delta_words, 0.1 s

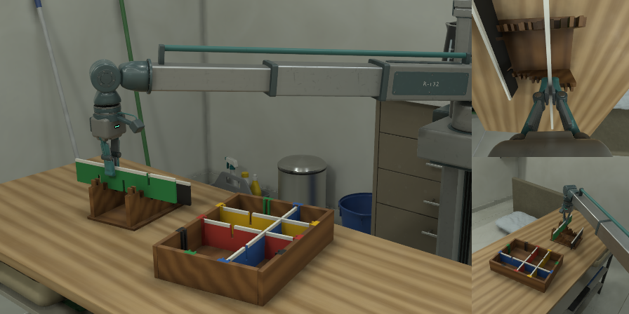R -309 532 1606, 0 100 0, -54 0 -84, 4. Base. Camera 1470, -1 30 95, 100 2 0

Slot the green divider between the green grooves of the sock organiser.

R up 13 tipaway 0 close 4 B500500500
